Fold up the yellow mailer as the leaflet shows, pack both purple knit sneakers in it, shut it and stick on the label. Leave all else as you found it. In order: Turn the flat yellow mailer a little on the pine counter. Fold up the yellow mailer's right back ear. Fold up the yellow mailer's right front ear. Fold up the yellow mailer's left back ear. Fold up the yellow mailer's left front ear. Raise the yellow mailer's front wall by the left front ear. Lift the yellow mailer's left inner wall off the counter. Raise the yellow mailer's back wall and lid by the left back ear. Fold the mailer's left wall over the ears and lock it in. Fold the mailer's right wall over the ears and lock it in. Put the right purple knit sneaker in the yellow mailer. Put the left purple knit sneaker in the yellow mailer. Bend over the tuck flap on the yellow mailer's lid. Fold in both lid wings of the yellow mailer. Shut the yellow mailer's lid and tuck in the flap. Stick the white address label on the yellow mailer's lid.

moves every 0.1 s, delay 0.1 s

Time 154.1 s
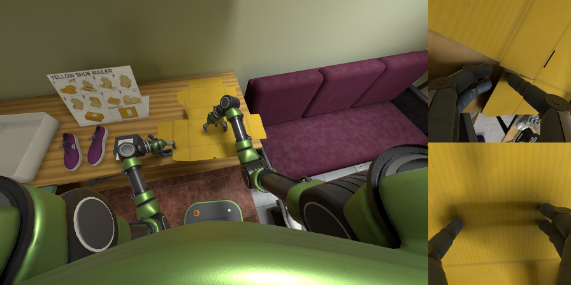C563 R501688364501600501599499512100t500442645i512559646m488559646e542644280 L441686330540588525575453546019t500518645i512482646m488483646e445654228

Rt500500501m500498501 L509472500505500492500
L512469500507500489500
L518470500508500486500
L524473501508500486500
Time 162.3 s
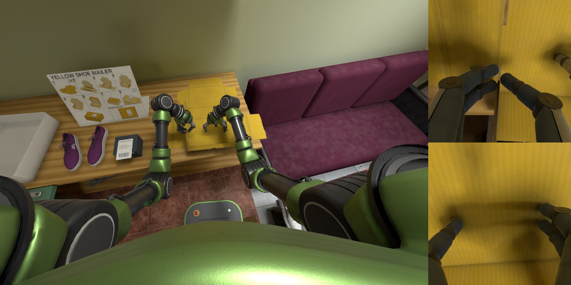C563 R501687364501600501599499511100t500442645i512559646m488559646e542644279 L461675354500600498599500510004t500510645i512490647m488490646e443646268

Lm500494500
Li500496500
Li500499500
L501496500
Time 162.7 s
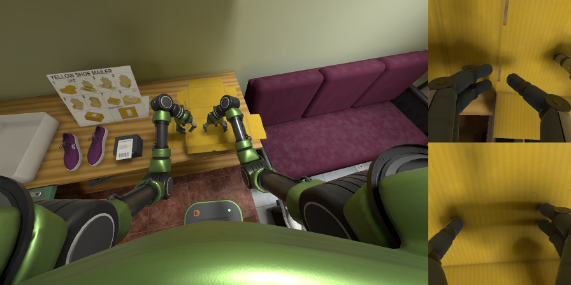C563 R501687364501600501599499511100t500442645i512559646m488559646e542644279 L461675354500600498599500510019t500518645i512482647m488483646e443646268

L501481501501500500500
L499464502502498500500
L493453503503494498500
L485455503504488496500
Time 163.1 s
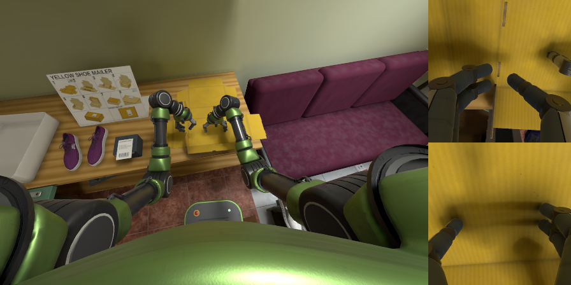C563 R501687364501600501599499511100t500442645i512559646m488559646e542644279 L461665355501600501599499512019t500519645i512482646m488483646e443645270

L475468505505481494500
L467484506507475492500
L462497507508471491500
L461504507509470490500
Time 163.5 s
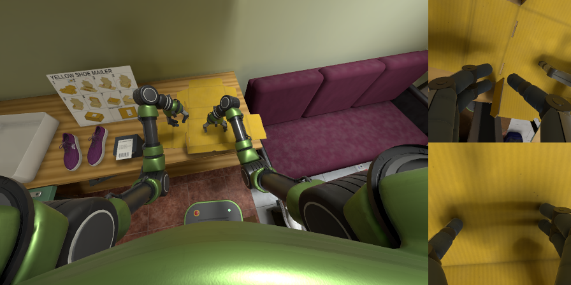C563 R501687364501600501599499511100t500442645i512559646m488559646e542644279 L451656357508599509592489537019t500519645i512482646m488483646e439646268

L461508507509470490500
L461509507509470490500
L461509507509470491500
L462509507509470491500
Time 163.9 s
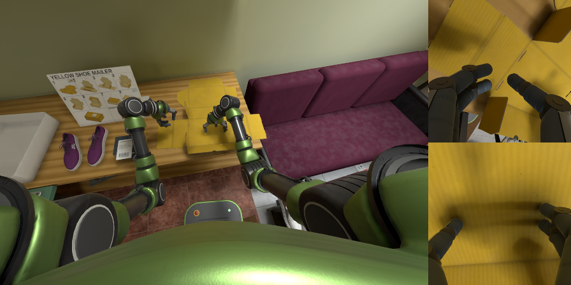C563 R501687364501600501599499511100t500442645i512559646m488559646e542644279 L438658360515596524571473565019t500519645i512482646m488483646e436649258

L462510508509470491500
L461512507509470491500
L458518507509470491500
L457525506509473492500
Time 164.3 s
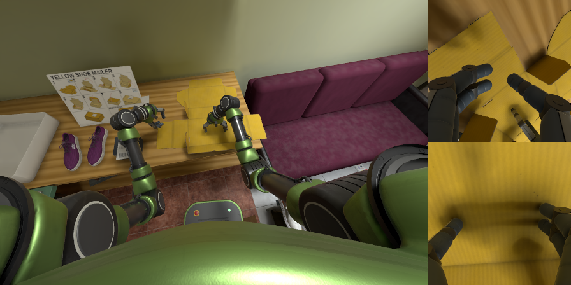C563 R501687364501600501599499511100t500442645i512559646m488559646e542644279 L426661363514592537545461580019t500519645i512482646m488483646e436651251

L459534504507479494500
L463541501504487496500
L467545499
L473543498
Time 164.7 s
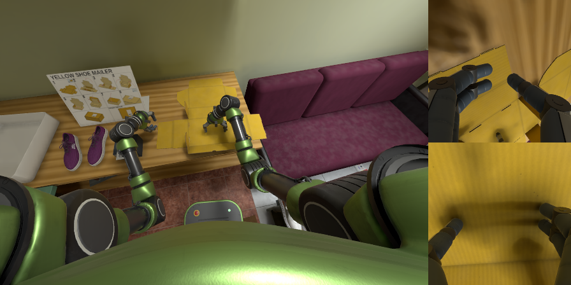C563 R501687364501600501599499511100t500442645i512559646m488559646e542644279 L412672364512588546522452585019t500519645i512482646m488483646e437652244

L483529498
hold
L499504500
hold
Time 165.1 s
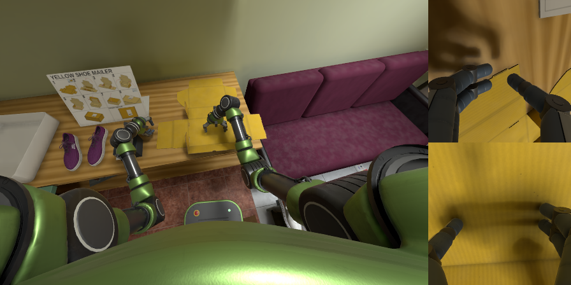C563 R501687364501600501599499511100t500442645i512559646m488559646e542644279 L406681364511588547521452585019t500519645i512482646m488483646e437653244

hold
L501510501
L501517501499500500500
L502520501
L504515501
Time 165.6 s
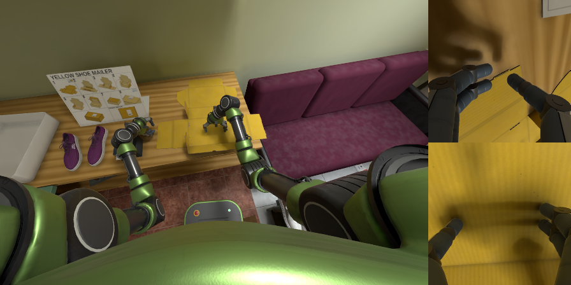C563 R501687364501600501599499511100t500442645i512559646m488559646e542644279 L406684364511588546521452585019t500519645i512482646m488483646e437653244

L507509501
L509504501
L509502501
L509501501
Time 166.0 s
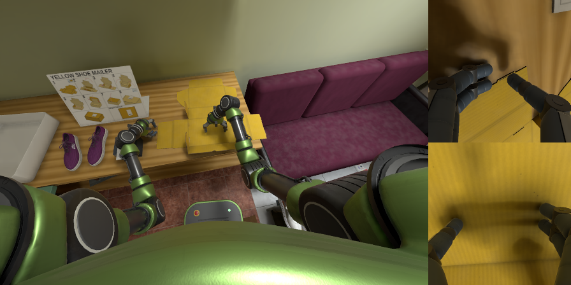C563 R501687364501600501599499511100t500442645i512559646m488559646e542644279 L409687364511588546521453585019t500519645i512482646m488483646e437653243

L507500500m500499500
L507497500
L508487499m500500501
L510476499
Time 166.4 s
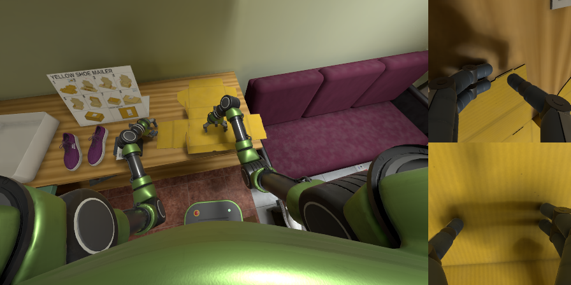C563 R502687364500600501599500511100t500443645i512560646m488560646e543644279 L410686365510588546522453585020t500519645i512482646m488481646e438653243

L515469500m500501500
L519469500m500502500
L518476501499502498500
L513486501499506498500
